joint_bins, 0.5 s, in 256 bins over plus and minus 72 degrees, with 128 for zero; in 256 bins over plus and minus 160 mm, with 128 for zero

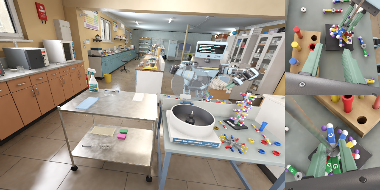R joints 125 40 -106 121 -121 40 41, 500 -35 122, 38 56 -74, 83 -56 -1, 23. L joints 130 36 -92 80 -48 72 -60, 572 91 252, -13 -66 -74, -98 18 1, 36. Torso joints 348. Base. Camera 1830 -689 618, -91 -7 -40, -11 99 6

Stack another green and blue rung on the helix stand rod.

126 127 126 126 124 127 130 0 128 128 128 128 128 128 128 83 129 128 128 128
